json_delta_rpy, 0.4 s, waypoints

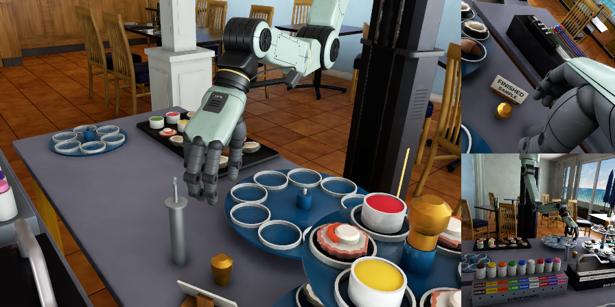R 581 453 175, -1 -1 -100, 73 68 -1, 66, tips 19 13 148, 31 98 150, 8 99 150, -13 48 80. Base. Camera 741 1036 517, -27 -86 -43, -96 29 1

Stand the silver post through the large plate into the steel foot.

{"arm": {"position": {"x": 76.9, "y": -22.4, "z": 9.4}, "rotation": {"roll": 0.3, "pitch": -0.3, "yaw": 13.6}, "thumb": {"thumb_x": 0.1, "thumb_y": 0.4, "thumb_z": 0.0}, "index": {"index_x": 0.0, "index_y": -0.3, "index_z": -0.1}, "middle": {"middle_x": 0.0, "middle_y": -0.2, "middle_z": -0.1}, "ring": {"ring_x": 0.0, "ring_y": 0.0, "ring_z": 0.1}}}
